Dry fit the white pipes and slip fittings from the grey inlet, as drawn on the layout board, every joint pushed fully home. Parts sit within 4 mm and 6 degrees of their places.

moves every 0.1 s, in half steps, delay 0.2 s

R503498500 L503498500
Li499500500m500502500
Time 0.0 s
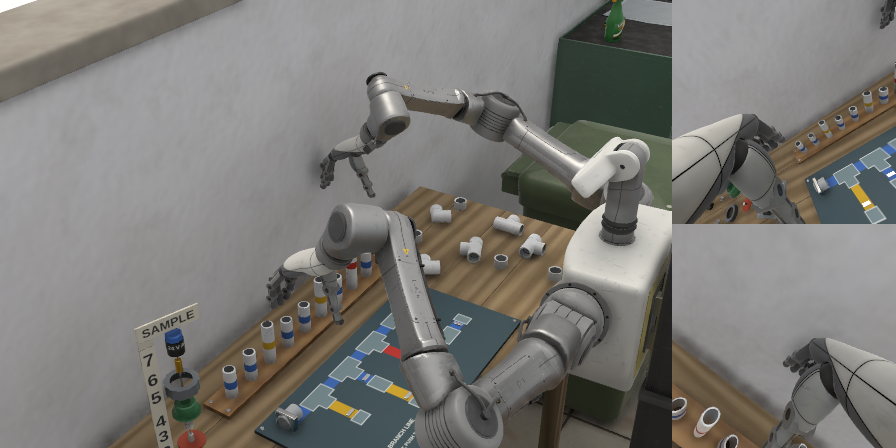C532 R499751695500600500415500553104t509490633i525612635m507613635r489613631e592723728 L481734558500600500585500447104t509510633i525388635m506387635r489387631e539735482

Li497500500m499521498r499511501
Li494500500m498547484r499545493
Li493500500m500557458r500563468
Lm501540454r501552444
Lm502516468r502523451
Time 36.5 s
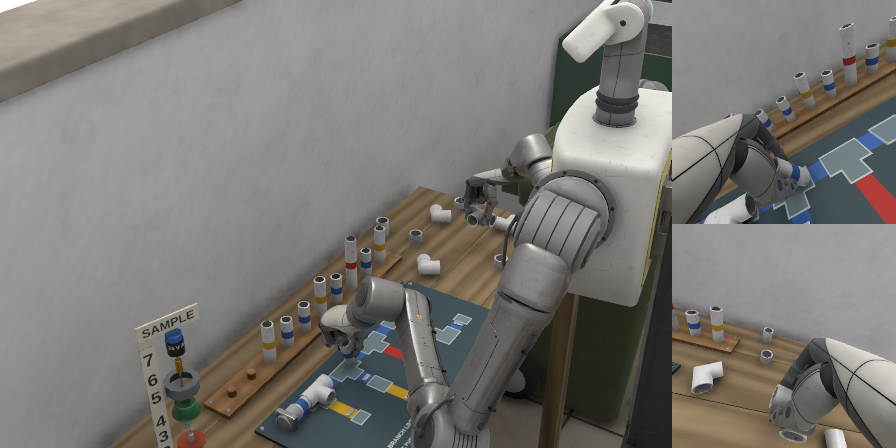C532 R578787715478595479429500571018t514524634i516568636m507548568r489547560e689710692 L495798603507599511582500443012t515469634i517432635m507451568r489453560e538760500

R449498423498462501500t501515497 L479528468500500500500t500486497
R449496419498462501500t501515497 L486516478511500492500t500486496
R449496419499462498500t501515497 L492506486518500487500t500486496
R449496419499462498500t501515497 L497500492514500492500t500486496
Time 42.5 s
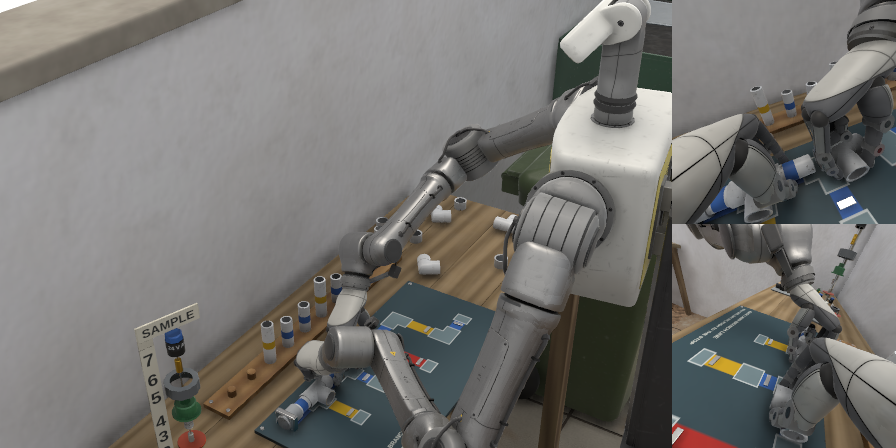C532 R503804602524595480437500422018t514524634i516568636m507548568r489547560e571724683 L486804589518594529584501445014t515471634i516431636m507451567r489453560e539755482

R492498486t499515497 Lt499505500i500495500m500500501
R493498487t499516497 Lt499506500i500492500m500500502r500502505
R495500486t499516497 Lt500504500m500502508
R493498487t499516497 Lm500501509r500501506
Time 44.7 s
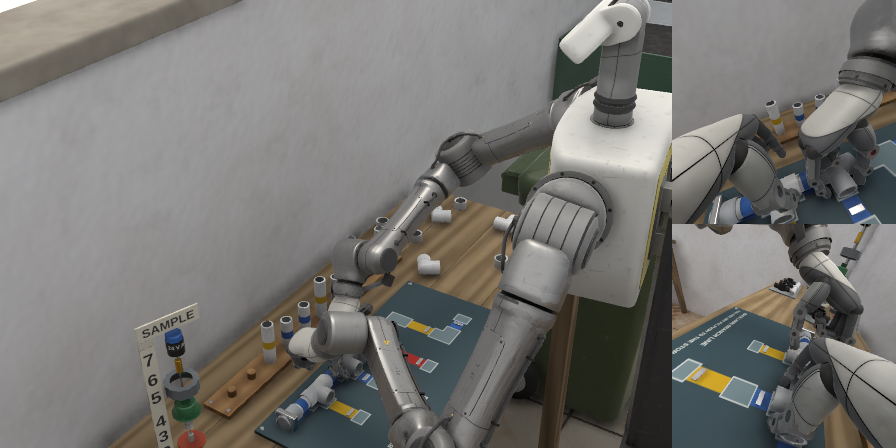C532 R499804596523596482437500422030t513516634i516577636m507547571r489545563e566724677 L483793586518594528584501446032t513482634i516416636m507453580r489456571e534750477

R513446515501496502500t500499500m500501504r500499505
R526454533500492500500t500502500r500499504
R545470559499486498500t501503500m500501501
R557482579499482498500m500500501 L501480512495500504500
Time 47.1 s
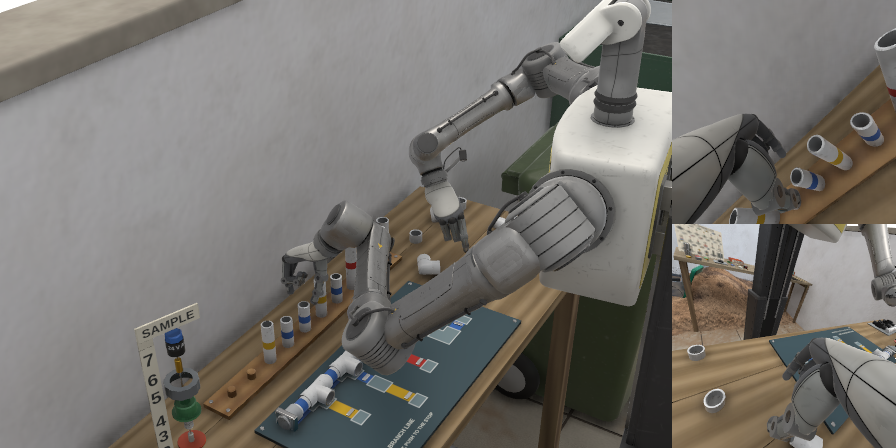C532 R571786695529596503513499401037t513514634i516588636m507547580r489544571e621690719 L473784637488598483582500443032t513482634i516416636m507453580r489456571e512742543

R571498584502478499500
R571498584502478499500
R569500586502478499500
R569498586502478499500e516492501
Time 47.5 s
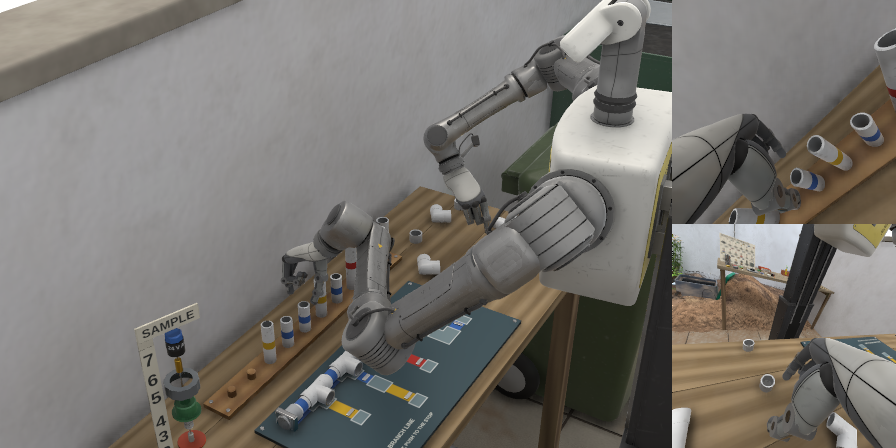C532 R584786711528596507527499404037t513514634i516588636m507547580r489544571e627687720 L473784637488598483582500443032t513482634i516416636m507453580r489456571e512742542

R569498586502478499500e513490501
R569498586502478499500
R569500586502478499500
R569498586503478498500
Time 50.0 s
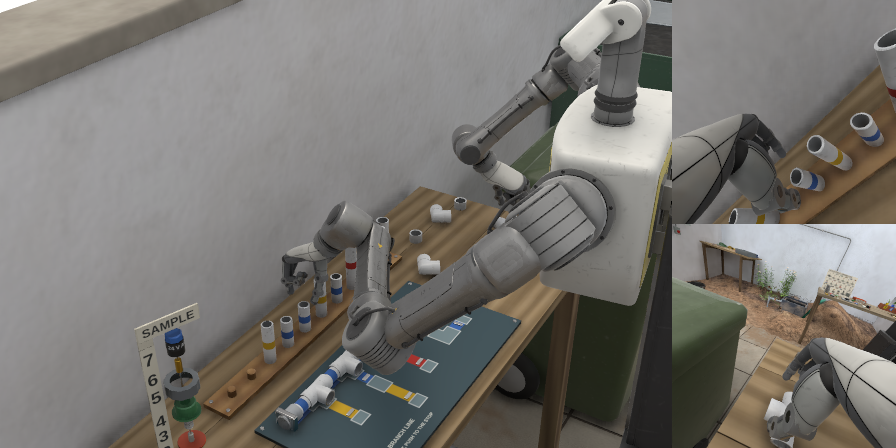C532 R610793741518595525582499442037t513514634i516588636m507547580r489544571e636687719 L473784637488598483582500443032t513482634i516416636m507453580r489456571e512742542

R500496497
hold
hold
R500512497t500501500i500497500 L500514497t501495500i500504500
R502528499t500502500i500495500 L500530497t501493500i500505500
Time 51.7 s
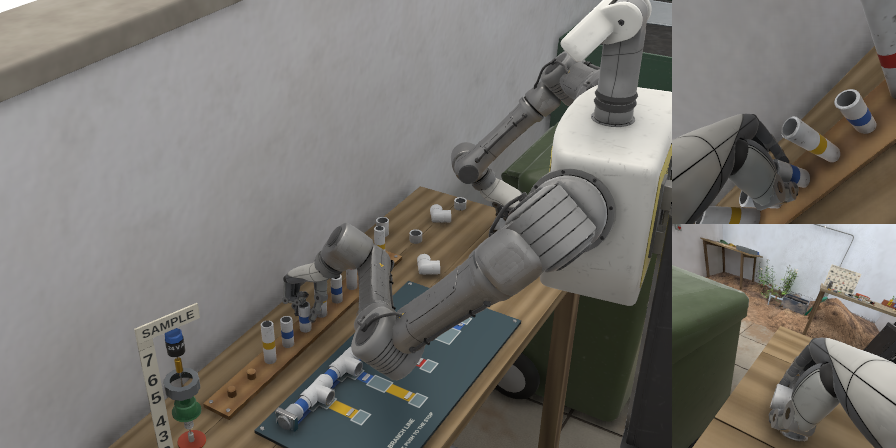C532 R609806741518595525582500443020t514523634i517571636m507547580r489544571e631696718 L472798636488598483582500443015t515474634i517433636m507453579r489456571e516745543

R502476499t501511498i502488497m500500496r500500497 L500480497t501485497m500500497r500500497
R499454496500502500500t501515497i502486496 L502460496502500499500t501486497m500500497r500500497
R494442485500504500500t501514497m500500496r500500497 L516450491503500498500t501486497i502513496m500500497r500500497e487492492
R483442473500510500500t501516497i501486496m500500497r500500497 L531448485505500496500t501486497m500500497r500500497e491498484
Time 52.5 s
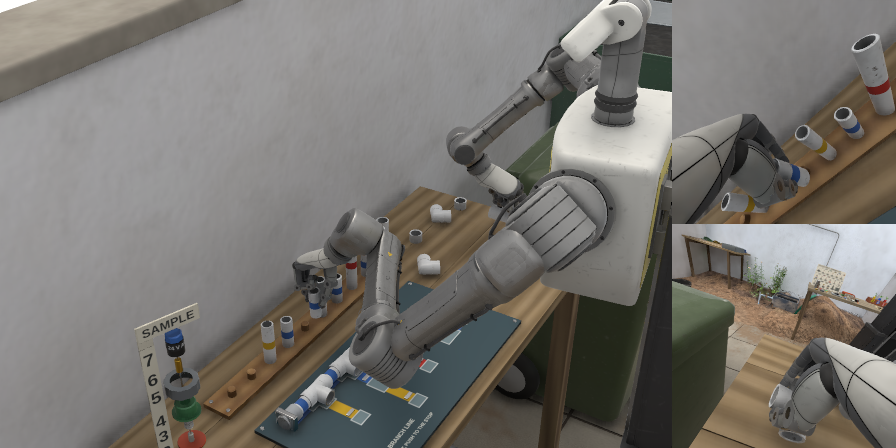C532 R602792732521595523574501432018t514524634i517569635m507547573r489544565e632687720 L483785633492599490582501443012t515471634i517434635m507453572r489455563e516747535

R428486414498536501500t501515497m500500497r500501497 L596508475517500485500t501486496m500499497r500499498e548540460
R430486413498536501500t501515497m500501497 L593518485518500487500t501486496e551538468
R430488413498536501500t501515497r500501498 L586530500518500487500t500486496r500499499e554534479
R430490413500538500500t501515497 L575540508516500488500t500487497e549528486
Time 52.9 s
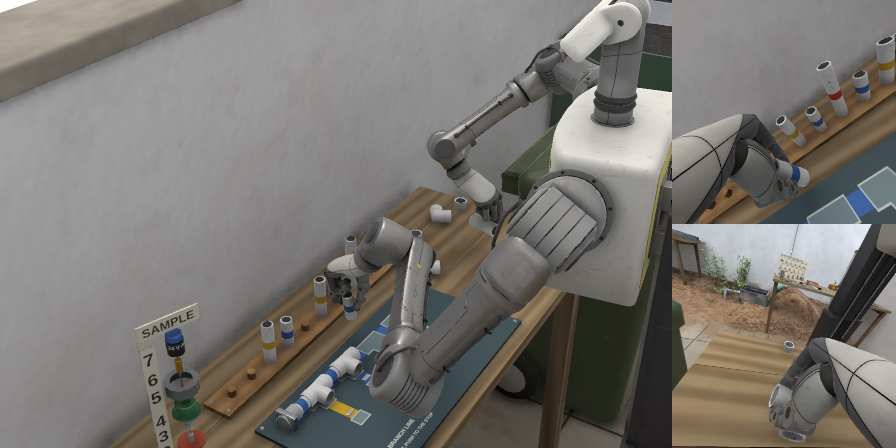C532 R587789714526595517554500416018t514524634i517569635m507548569r489545562e625690719 L503787629501600503582501443012t515471634i517433635m507452568r489454561e526756526

R430494413500538500500t501515497m500501499r500502499 L544542500511500492500t500487497
R430500413498536501500t501515497 L515540487506500495500t500486497
R430504410498536501500t501515497e461524491 L491530470t500486497
R432506409498538501500t501515497e463524490 L477522458t500486497
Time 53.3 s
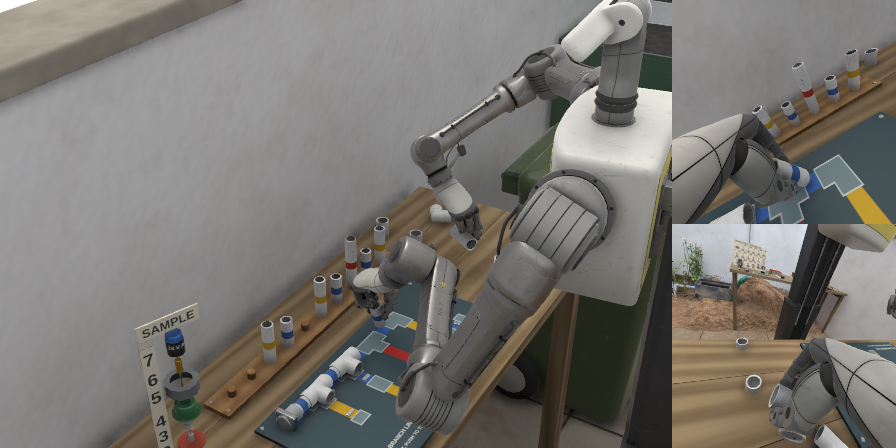C532 R574788698530595511532501405018t514524634i517569635m507549568r489547560e620692718 L513794630507599511582500443012t515471634i517433635m507452568r489454560e533760523

R432508409498538501500t501515497e466528487 L471518457497500502500t500486496
R433510410500536503500t501515497e465530486 L472520458492500506500t500486496
R433510410500536503500t501515497e467530485 L477526462t500486496
R433510410500538503500t501515497e466530483 L481524470500500500500t500491498i502509498
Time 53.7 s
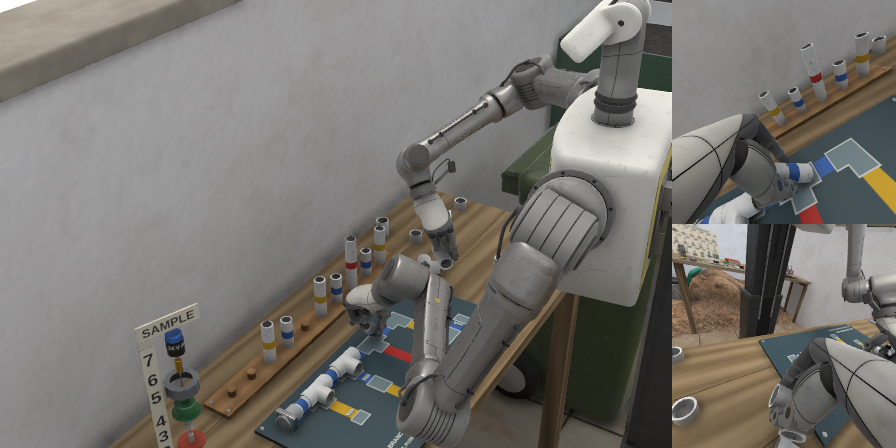C532 R559790679532595502506500400018t514524634i517569635m507549568r489547560e612697716 L508799622506599510582500443012t515471634i517433635m507452568r489454560e533760515

R433510410498538501500t501515497e464530481 L488514479511500492500t499495499i501505499
R433510410498538501500t501515497e466532480 L492504486518500487500t499495499m499500501r500500501
R433510410500536503500t501515497e465530479 L500500493513500491500t499495499i500506498m499500502
R434510412500536503500t501515497 Lt499494499r500501502
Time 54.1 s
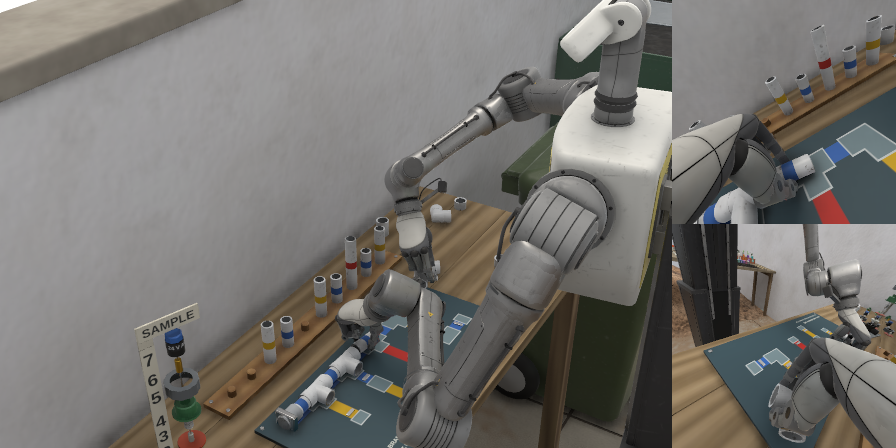C532 R545792660531595493479500402018t514524634i517569635m507549568r489547560e605703713 L505804617509599513582500443013t515471634i517433636m507452568r489454560e533759508

R437508417500536503500t501515497 L502498499t499494498
R443508421500534503500t501515497 Lt499494498
R451506432500528503500t501515497 Lt499494498m500500501
R460506445500522503500t501515497 Lt499494499
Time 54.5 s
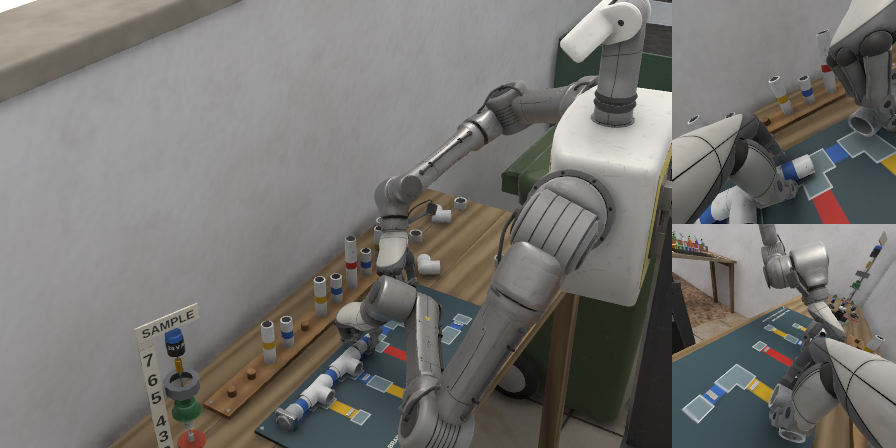C532 R531794642529595486454500411018t514524634i517569635m507549568r489547560e597709708 L505804616512598517582500443013t515471634i517433635m507452569r489455562e533759506

R478502466t501515497 Lt499494499
R493500487t501515497 Lt499494499
R500500497501502502500t501515497 Lt499494499
Rt501515497 Lt499494499
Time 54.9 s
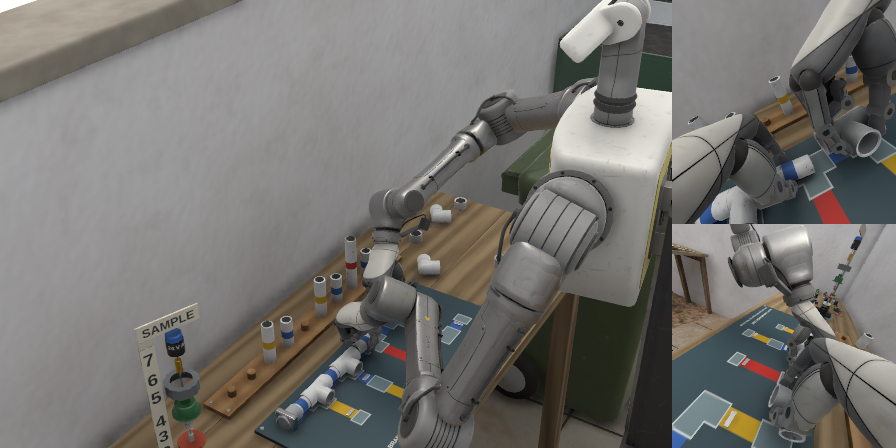C532 R524795632526595482444500417018t514524634i517569635m507549568r489547560e592713704 L505804616512598517582500443013t515471634i517433635m507452570r489455562e533759506

Rt501515497 Lt499494499
Rt501515497 Lt499494499
Rt501515497 Lt499494499
Rt501515497 Lt499494499
Rt501515497 Lt499494499
R502500499t501515497 L503500500t499494498
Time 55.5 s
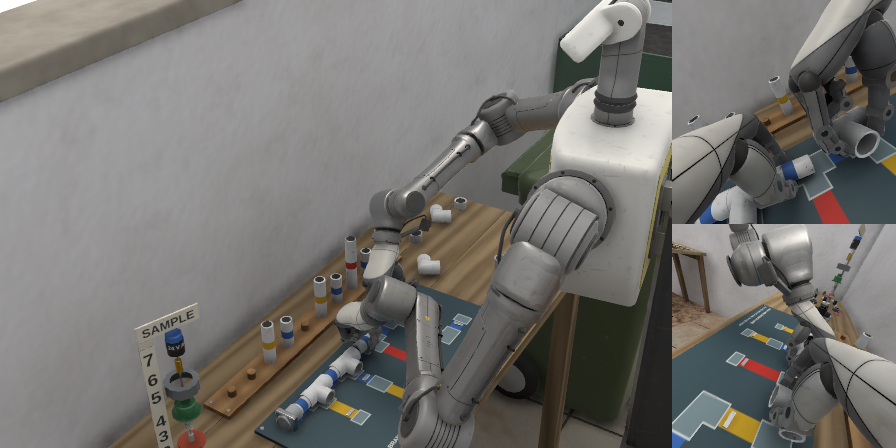C532 R524795633526595482443500418018t514524634i517569635m507549568r489547560e592713704 L505804616512598517582500443013t515471634i517433635m507452570r489455562e533759506

Rt501515497 Lt499494498
Rt501515497 Lt499494498
Rt501515497 Lt498494499
Rt501515497 Lt498494499
R501506494500502500500t501515497 L500498497502498499500t498494499
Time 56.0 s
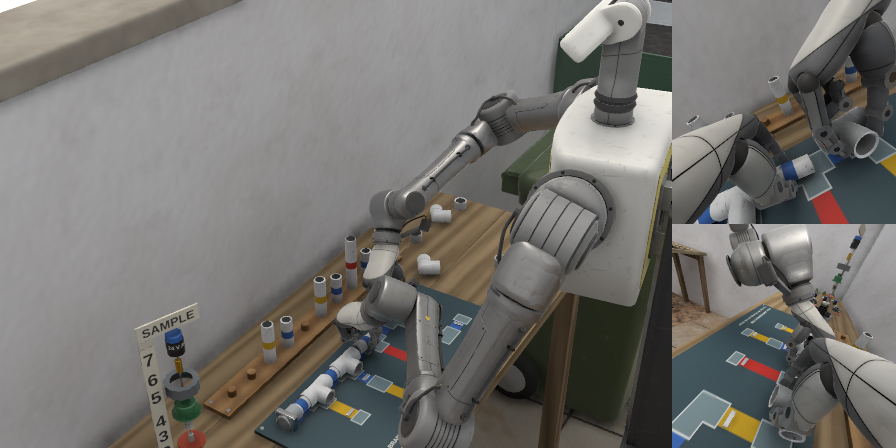C532 R524795633526595482443500418018t514524634i517569635m507549568r489547560e592713704 L505804617512598517582500443013t515471634i517433635m507452570r489455562e533759506

R497522490500508500500t501515497e494512492 L496500495502496499500t498494499
R495534486500510500500t501515497 L494502492500496500500t498494499
R493536487501510502500t501515497 L493500487t498494499
R491528484t501515497 L492498486503498500500t498494499
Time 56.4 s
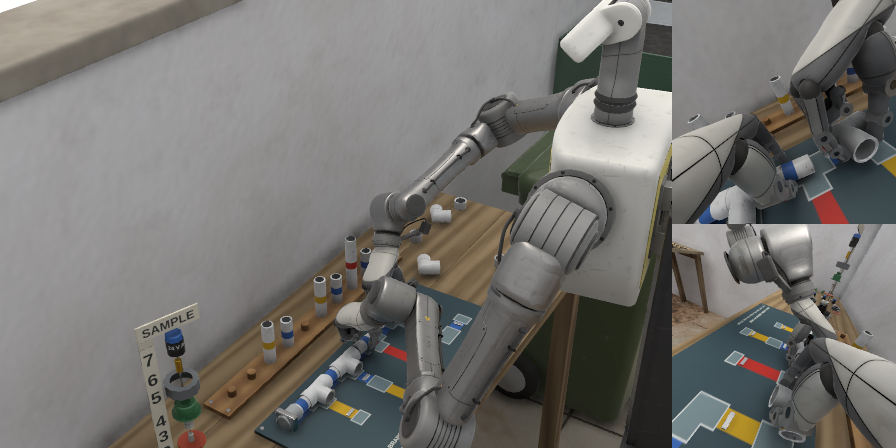C532 R523798632525595482441500419018t514524634i517569635m507549568r489547560e592715703 L504804617512598517583500444013t515471634i517433635m507452570r489455562e534759506

R488514479t501515497 L492498486506498498500t498494499
R490504480500502500500t501515497 L492498486508500494500t498494498
Rt501515497 L493498483511500492500t498494498
Rt501515497 L491498484513500493500t498494498
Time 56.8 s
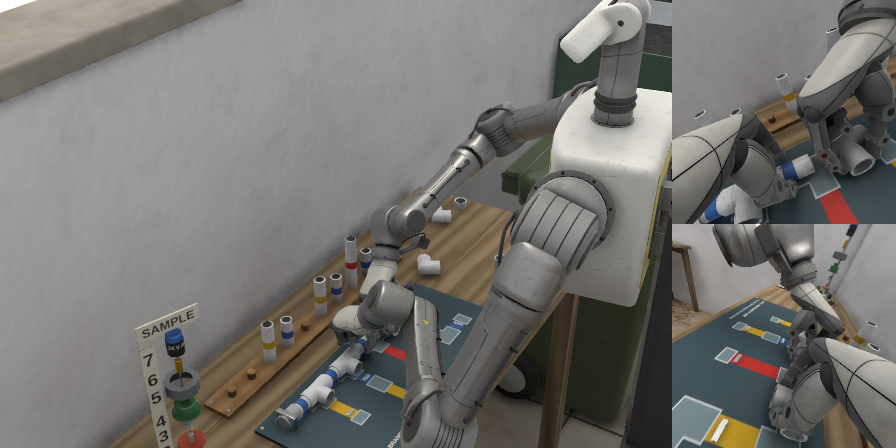C532 R521804629524595481438500422018t514524634i517569635m507549568r489547560e590719700 L503804614512597519584500445013t515471634i517433635m507452570r489455562e534759503

R502498499t501515497 L492496486511500495500t498494499
Rt501515497 L495496489508500494500t498494499
Rt501515497 Lt498494499
Rt501515497 Lt498494499
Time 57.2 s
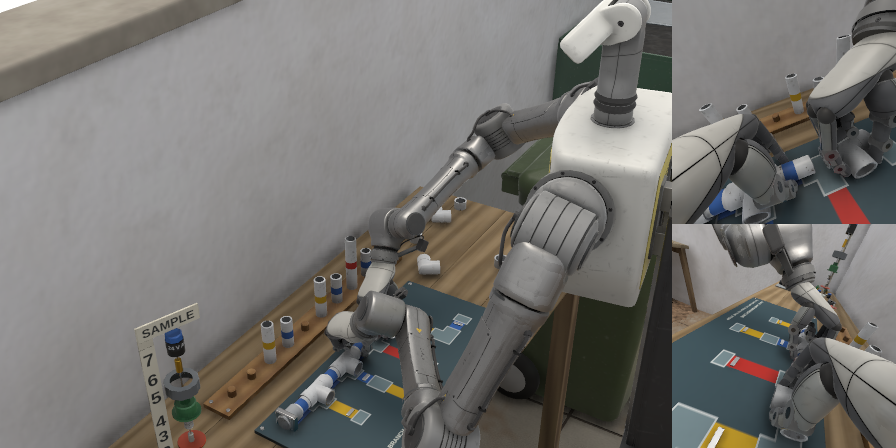C532 R520804627524595480437500422018t514524634i517569635m507549568r489547560e590720699 L501804611518594528584500445013t515471634i517433635m507452570r489455562e534758497

Rt501515497 Lt498494499
Rt501515497 Lt498494499
Rt501515497 Lt498494498
Rt501515497 Lt498494498
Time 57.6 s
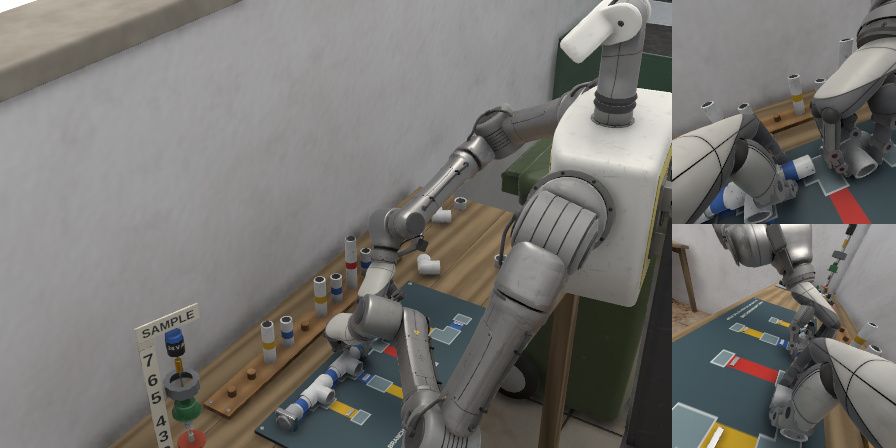C532 R520804627524595480437500422018t514524634i517569635m507549568r489547560e590720699 L501804611519594529584500445013t515471634i517433635m507452570r489455562e534758496

R498498494t501515497 Lt499497499i500503499
R493498483t501515497 Lt500500501i500501500
R487498475t501515497 Lt500501500i500499500
R486500473t501515497
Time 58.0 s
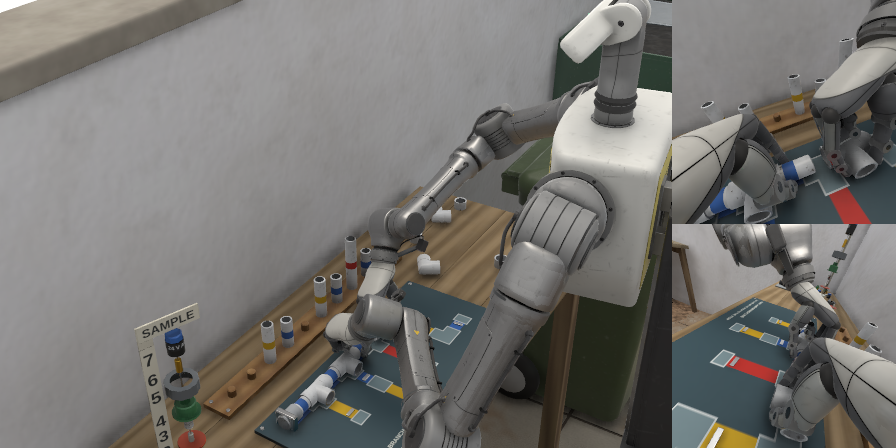C532 R520804627524595480437500423018t514524634i517569635m507549568r489547560e589720699 L501804611519594529584500445013t515472634i516432635m507452570r489455562e534758496

R488498477t501515497 Lt500501500i500499500
R490498483t501515497 Lt500501500i500499500
R491498484t501515497 Lt499505500i500495500
R494500485t501515497 Lt499505500i499491500m500500502r500501504
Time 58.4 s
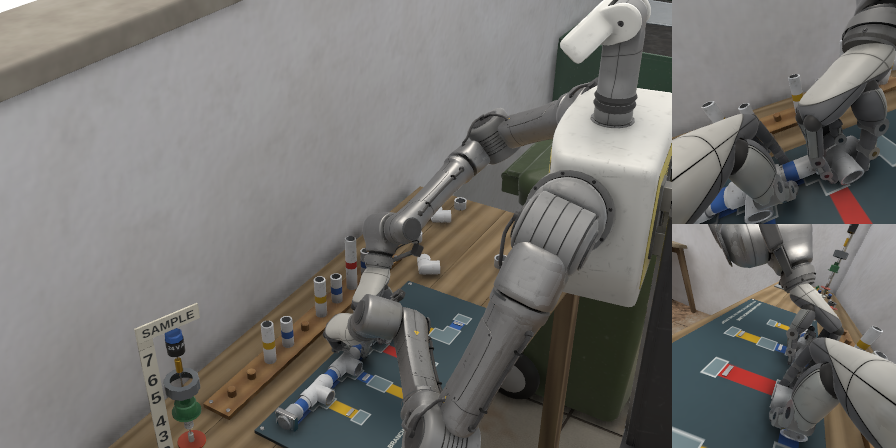C532 R516804622524595480437500422018t514524634i517569635m507549568r489547560e585721696 L500804611519594529584500445016t515473634i517431635m507452570r489455562e534758496

R495500486t501515497 Lt500503500m500499504r500501506
R495498486t501515497 Li500496500m500501507r500501506
R495498489t501515497 Lt500499500r500501505
Rt501515497 Lm500500502
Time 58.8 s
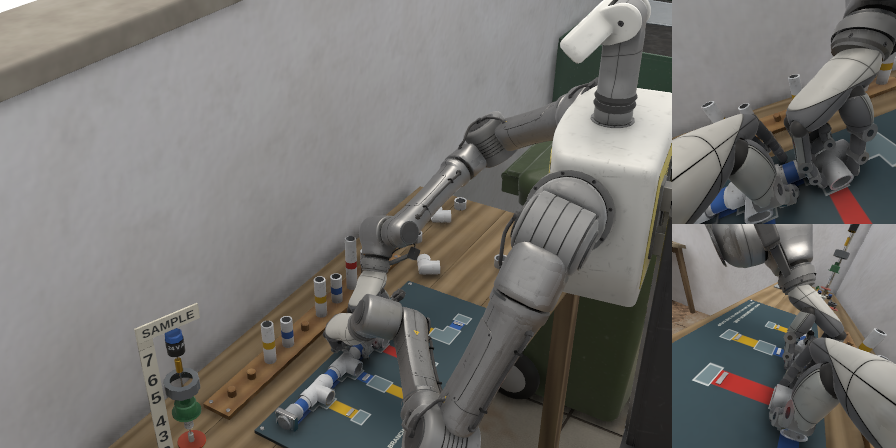C532 R515804619524595480437500422018t514524634i517569635m507549568r489547560e584722694 L500804611519594529584500445024t514477634i516423636m507452572r489456566e534758496

Rt501515497 Lm500500502
Rt501516497 Lm500500502r500500501
Rt501516497
Rt501516497 Lm500500502
Rt501516497
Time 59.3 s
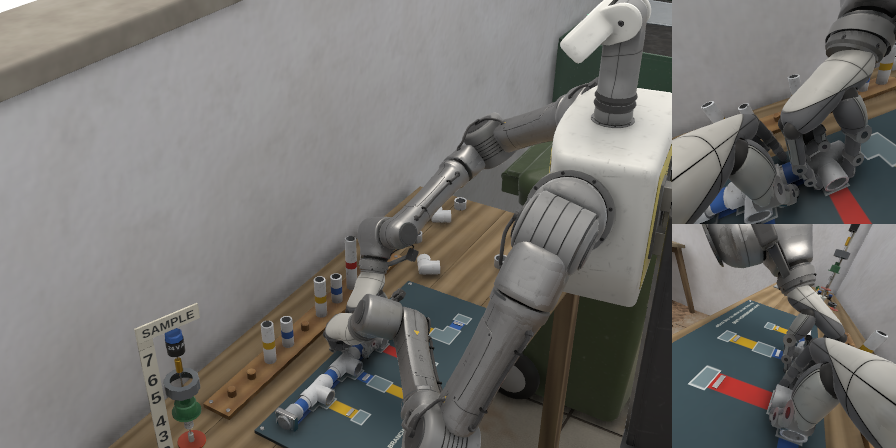C532 R514804618524595480437500422019t514524634i517568635m507549567r489547560e583723694 L501804611519594529584500445023t514477634i517422636m507453579r489457571e534758496

R503498498501500502500t501508498i501493498 L499490496t500503500i500497500
R502498496502500503500t500501500i500500501 L495474489t499506500i500494500
R502498496504500505500t500499500i500501500 L491458484
L489446485498500501500e469480488
Rt500500499i500501499 L491454491e471482494
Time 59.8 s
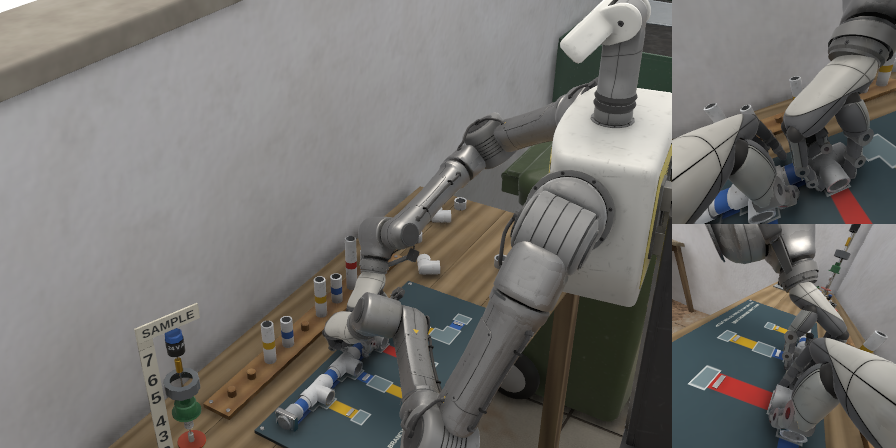C532 R514804618523595481437500423020t514523634i517569636m507549567r489547560e583723694 L500802610519594529584500445027t514479634i517419636m507453580r489457571e533757495

Rt500499500i500501500 Le483490500
Rt499496500i500505500m500500501 L502494499
Rt499493500i500512500m500499506r500498505
R503488500t499492500i500514500
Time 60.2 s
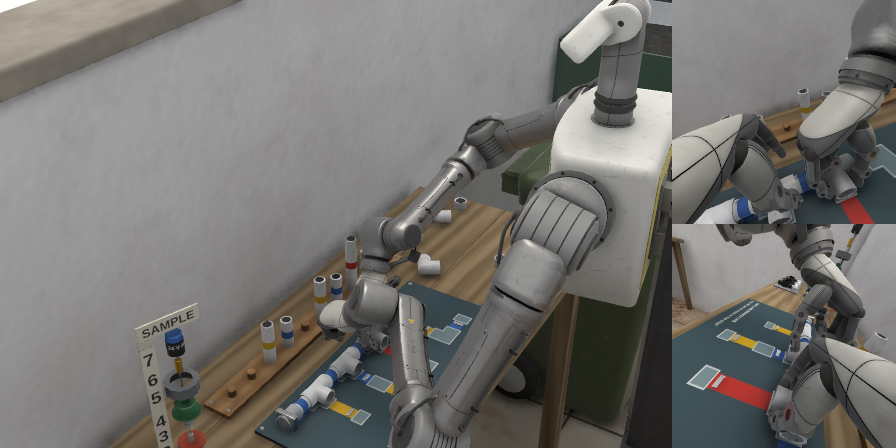C532 R514804618522596482437500423023t514520634i517570635m507549567r489547560e584723694 L498793608518594528584500445032t513482634i516416636m507453580r489457571e529754493

R503468500t499493500i499512500m500500506r500499506
R504454502500502500500t499497500m500500506r500499506
R505450506499506498500t500501500m500499505r500499505e502470520
R507458517498514497500i500501500m500499504r500499504
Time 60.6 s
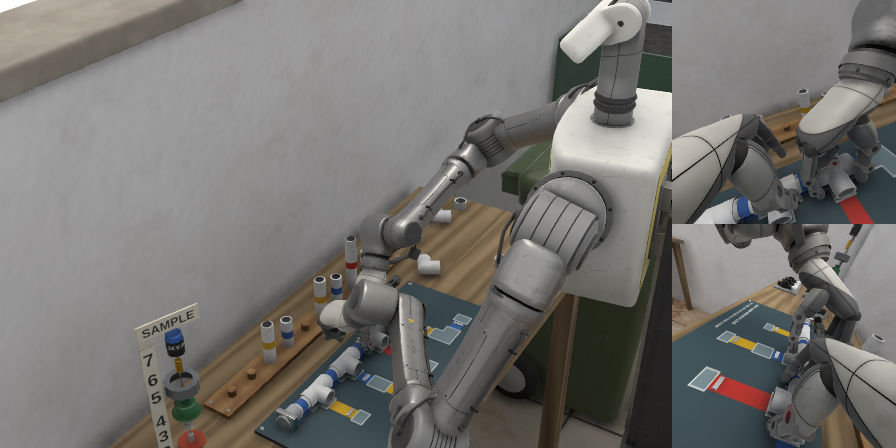C532 R514801618522596482437500423038t512512634i517585636m507548574r489545565e584721695 L498793608518594528584500445032t513482634i516416636m507453580r489457571e529754493

R512476531494524495500t500502500r500499502
R518492542493532493500
R517498547494536495500t500501500
R517500547492536496500
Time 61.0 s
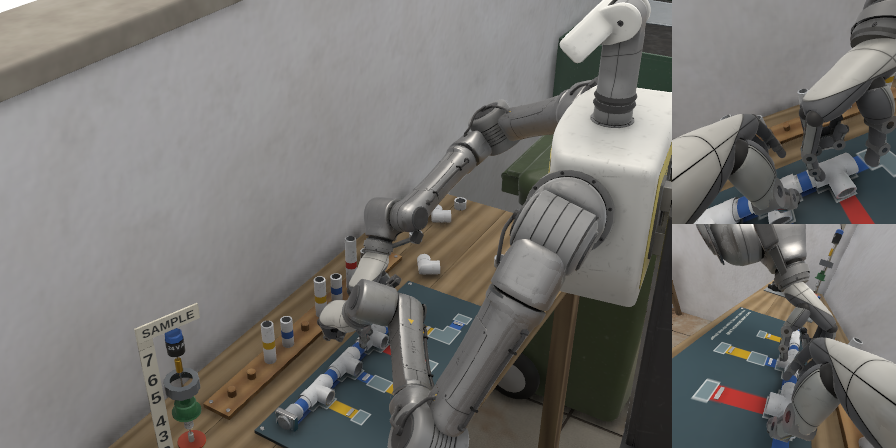C532 R515793623522595477427500432038t512513634i516587635m507547580r489544571e592718702 L498793608519594528584500445032t513482634i516416636m507453580r489457571e529754493

R517500547492536496500
R517500544492538496500 L502488516497500502500
R518500546492538496500 L504472546490500507500
R520500548490536497500 L508460576485502511500
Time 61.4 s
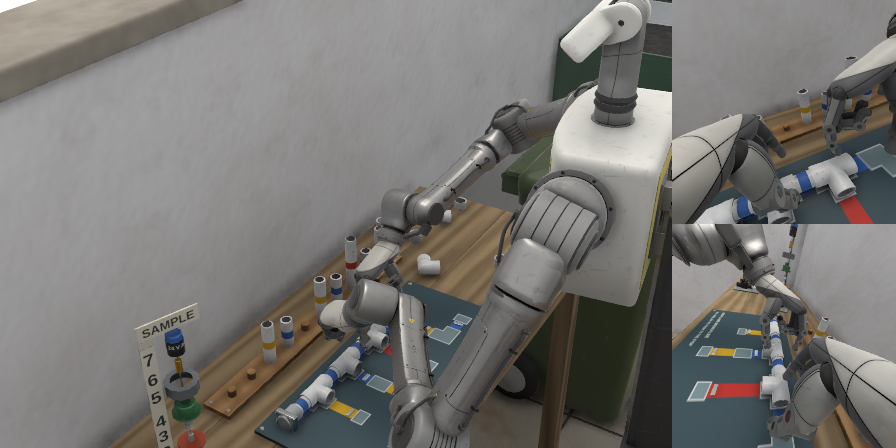C532 R518793633517592466411500455037t513514634i516587635m507547580r489543571e606721705 L498793608518594528584500445032t513482634i516416636m507453580r489457571e528754495

R520502548490536497500 L512456595484502512500
R520502548492538499500 L512458602482502513500e466486631
R520500545492538499500 L511462601482502513500e467476632
R519500543490536500500 L503470596482502513500e475468629
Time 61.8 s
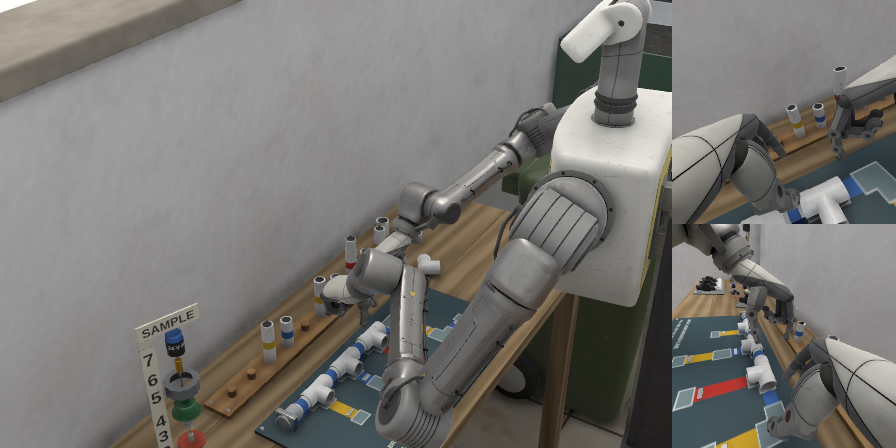C532 R522793643509589456402500481037t513514634i516587635m507547580r489543571e622725705 L499785625512598518583500444032t513482634i516416636m507453580r489457571e522753519

R519500543491536501500 L492482595482500513500e484464625
R519500543491538501500 L480496591484500512500e490458616
R520500542491538501500 L472510584485502511500e495456605
R519500540492538503500 L468514572487502509500e498458590
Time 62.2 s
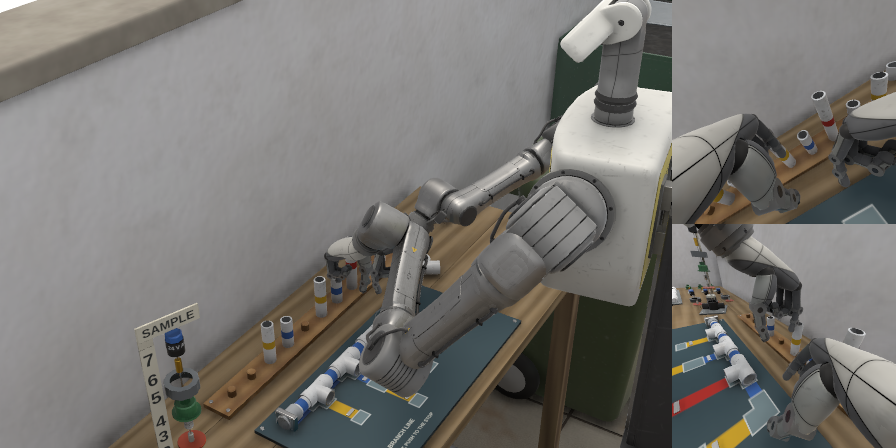C532 R525793652497586449400500505037t513514634i516587635m507547580r489543571e633729703 L499781644504600505583500444032t513482634i516416636m507453580r489457571e518748539

R519502540492536503500 L469514559490502510500
R519500540492536503500 L478510538493500507500
R518500539495538504500 L491504514
R520500538497538502500
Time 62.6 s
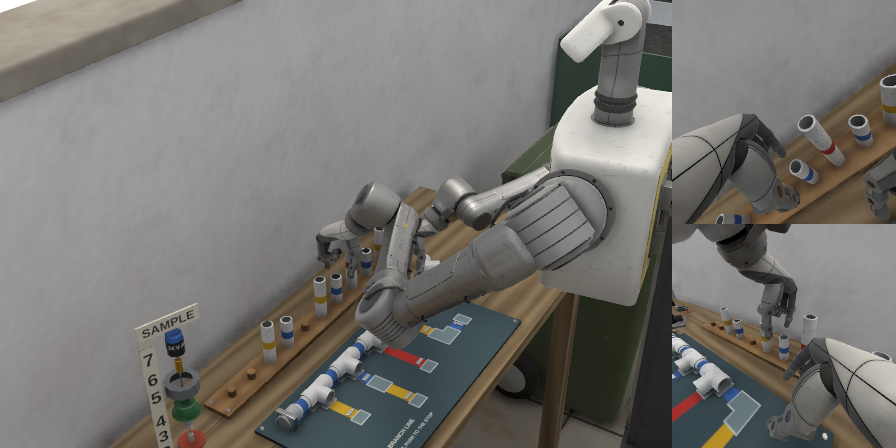C532 R528793662482582447406500533037t513514634i516587635m507547580r489543571e648736695 L492784660497600494582499443032t513482634i516416636m507453580r489457571e518739560

R520500538497538502500
R518498539500538503500
R519500540501538502500
R515500531500530500500 L500500500
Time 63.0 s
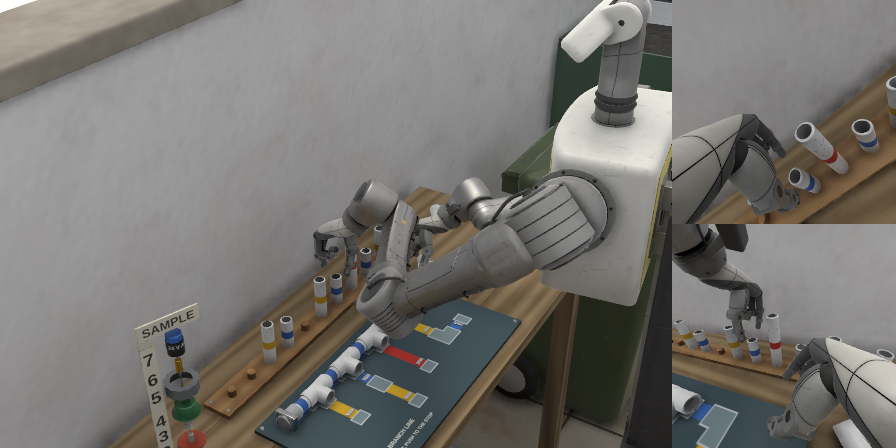C532 R532793673463580452421500561037t513514634i516587635m507547580r489543571e660747679 L491784662495600493582500443032t513482634i516416636m507453580r489457571e519738562

R507500513500516500500
hold
hold
hold
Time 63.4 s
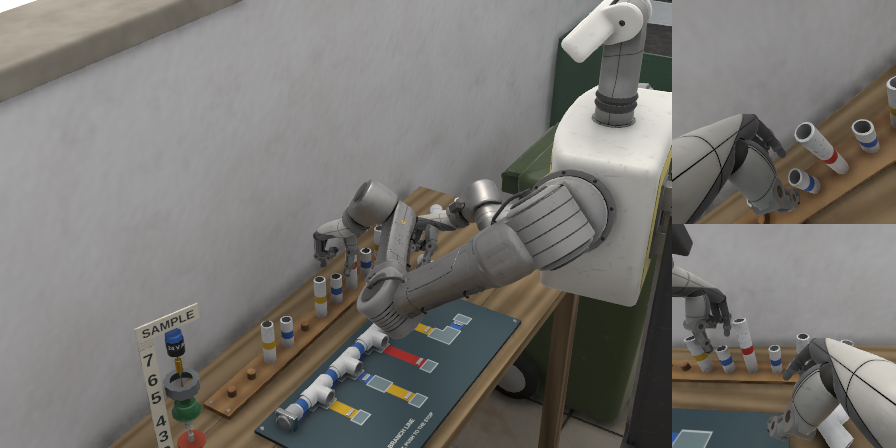C532 R534793679455579459432500574037t513514634i516587635m507547580r489543571e663751672 L491785663495600493582500443032t513482634i516416636m507453580r489457571e519738563

hold
hold
R499496496 L501496494
hold
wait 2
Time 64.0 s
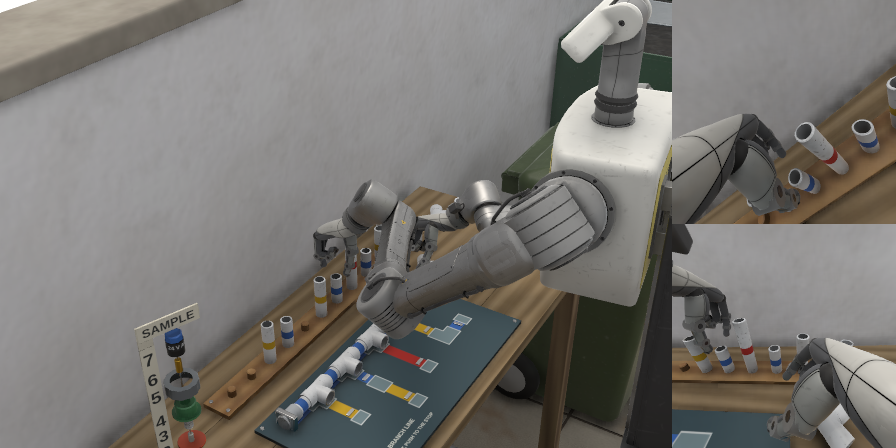C532 R534793679455580459433500574037t513514634i516587635m507547580r489543571e662752672 L491784662495600493582500443032t513482634i516416636m507453580r489457571e518738562

R509498516500516500500
R516498533500532500500
R520498538500538500500
R520500538500540500500
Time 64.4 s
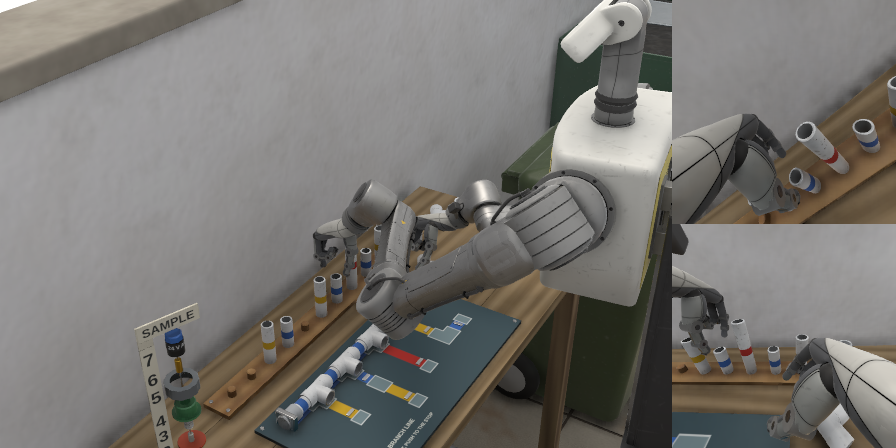C532 R534793680454580461436500577037t513514634i516587635m507547580r489543571e663753669 L491784662495600493582500443032t513482634i516416636m507453580r489457571e518738562

R518500539502540499500e486530436
R518500539503540500500e479528441
R518500539501540502500e475528442
R519500540500540500500e466528443
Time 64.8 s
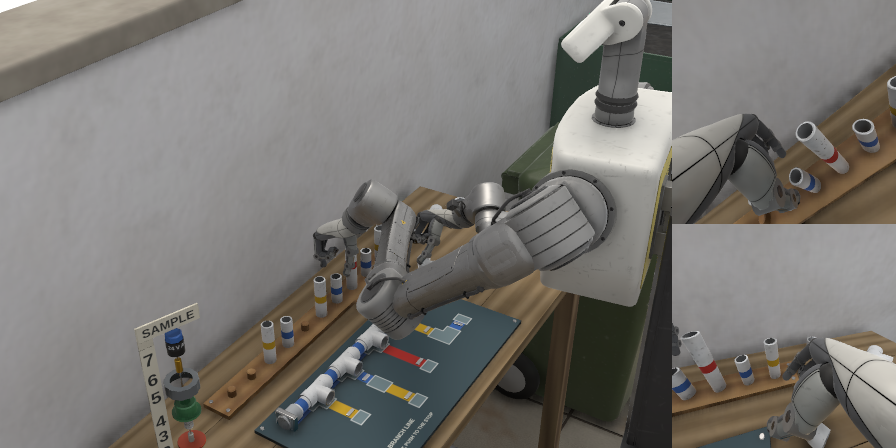C532 R538793690445580475460501592037t513514634i516587635m507547580r489543571e662760655 L491784662495600493582500443032t513482634i516416636m507453580r489457571e519738562

R518498539502540499500e461524446
R515498538502540499500
R515500538502540499500
R515498538502538499500e451516469
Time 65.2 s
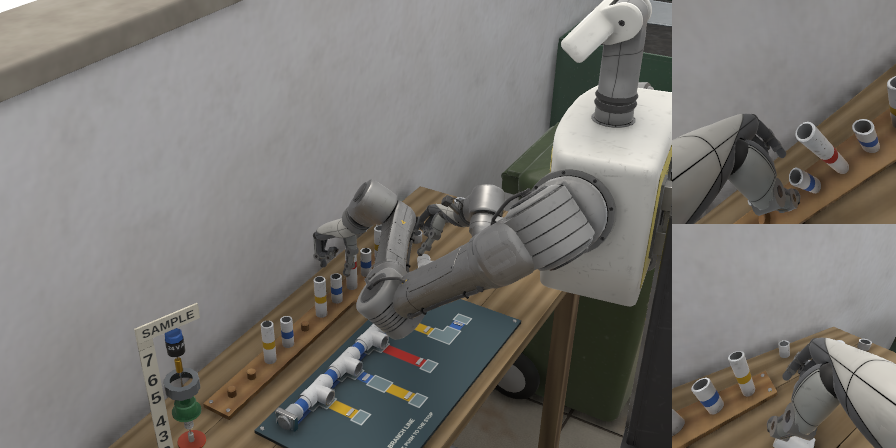C532 R542793700440579492488500599037t513514634i516587635m507547580r489543571e656765644 L491784662495600493582500443032t513482634i516416636m507453580r489457571e519738562

R515498538500538497500e460508499
R514498539499540496500e459504512
R514498539500540493500e453504517
R513496538499538491500e454500528
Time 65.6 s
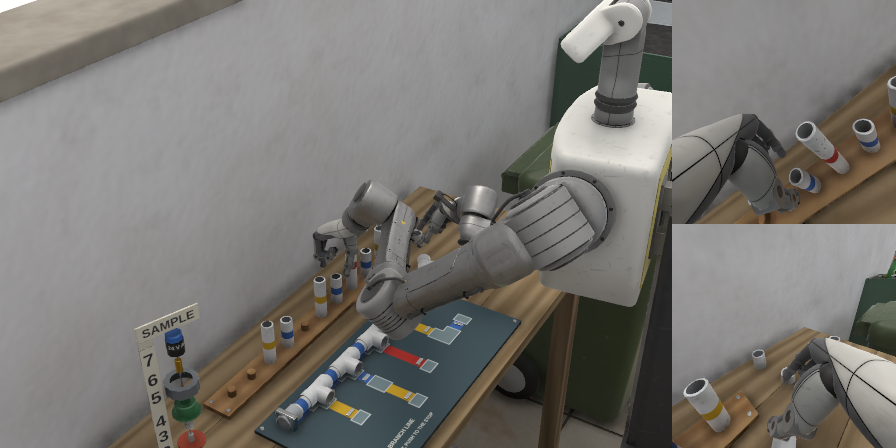C532 R545793709441580509516500599037t513514634i516587635m507547580r489543571e648768638 L491784662495600493582500443032t513482634i516416636m507453580r489457571e519738562

R513496538497538492500e449500529
R512496541497538492500e437500516
R511496539496538491500e422502502
R511496539496538491500
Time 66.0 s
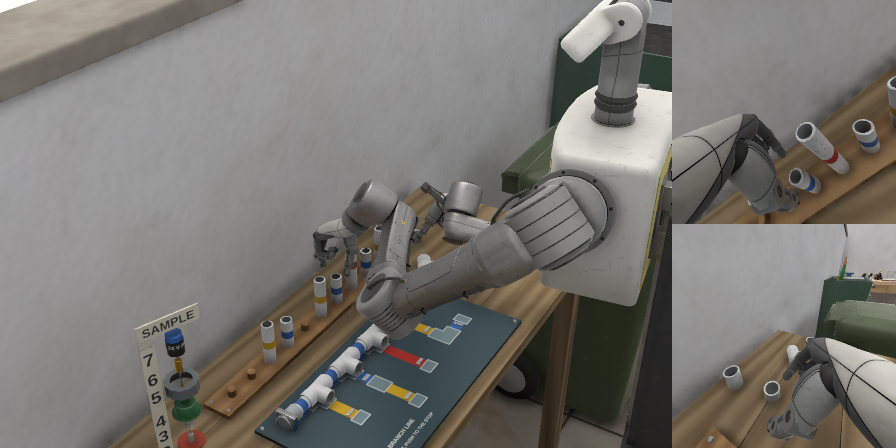C532 R549793720451583525546501589037t513514634i516587635m507547580r489543571e636768643 L491784662495600493582500443032t513482634i516416636m507453580r489457571e519738562

R511498539494538492500
R512496541494538492500
R512496541494538492500
R512496541495538494500
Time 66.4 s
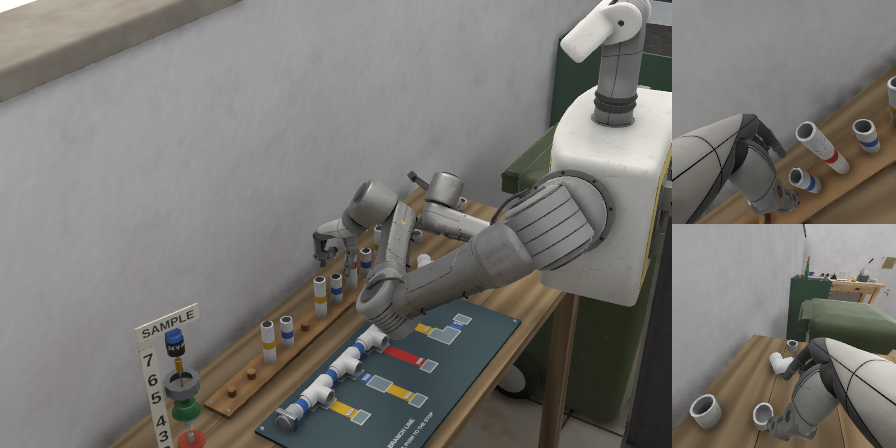C532 R551793730464587534569501572037t513514634i516587635m507547580r489543571e621767645 L491784662495600493582500443032t513482634i516416636m507453580r489457571e519738562

R512496541494538495500
R512496541492538496500
R512496541492538496500
R512496541492538496500
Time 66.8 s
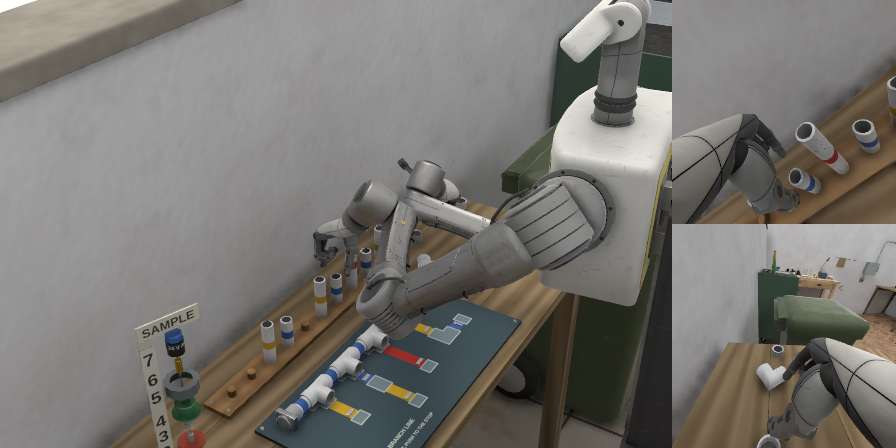C532 R554793738476590537585500553037t513514634i516587635m507547580r489543571e610764650 L491784662495600493582500443032t513482634i516416636m507453580r489457571e519738562

R510496542492538496500
R512496543492536496500
R512496541492534499500
R511494536492532499500
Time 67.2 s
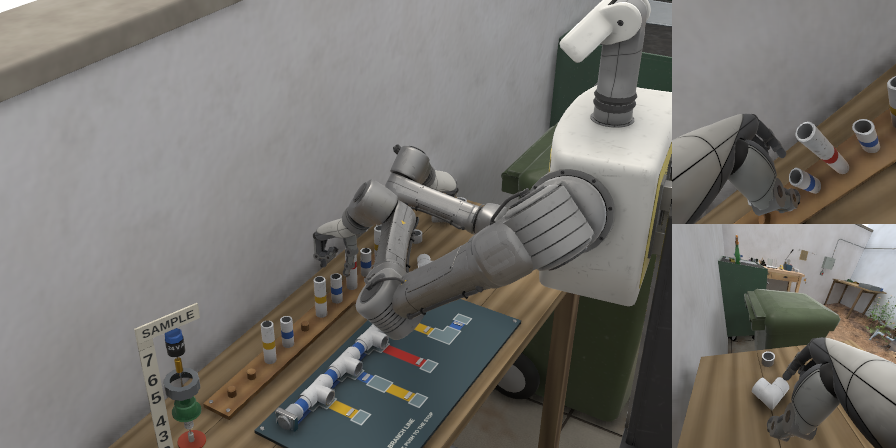C532 R557793749491593536597500523037t513514634i516587635m507547580r489543571e594755662 L491784662495600493582500443032t513482634i516416636m507453580r489457571e519738562

R511494529494528499500
R509494523496522501500
R505496511497512500500
hold
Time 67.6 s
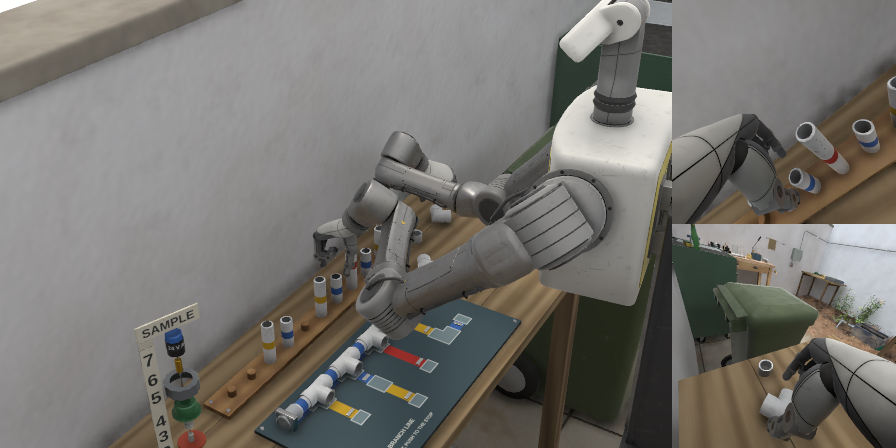C532 R560793756499595532600500503037t513514634i516587635m507547580r489543571e587747669 L491784662495600493582500443032t513482634i516416636m507453580r489457571e519738562

hold
hold
hold
R502512499t500499500i500498500 L500514497t501496500i500502500
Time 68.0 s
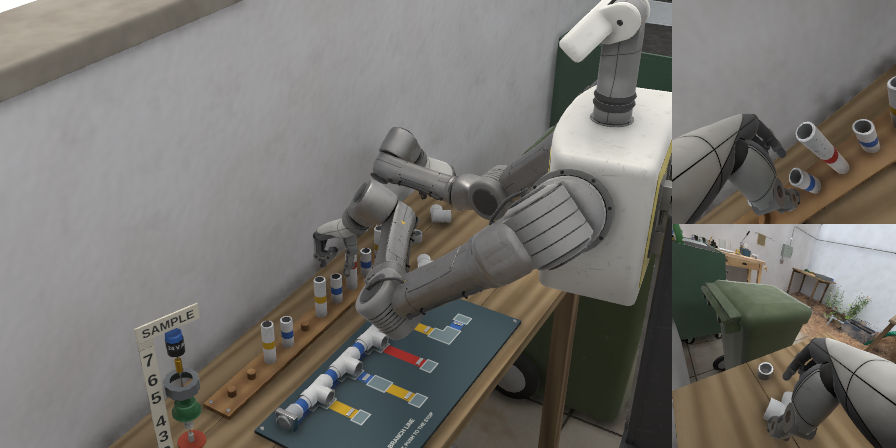C532 R560793758501595531600500497037t513514634i516587635m507547580r489543571e585745672 L491784662495600493582500443032t513482634i516416636m507453580r489457571e519738562

R500528500t500502500i500495500 L500530497t501493500i500505500
R500540500i500495500 L500542497i500505500
R500546497t500503500i500495500 L500546497t501496500i500505500
R501540494t500502500i500495500 L500542497t501496500i500505500
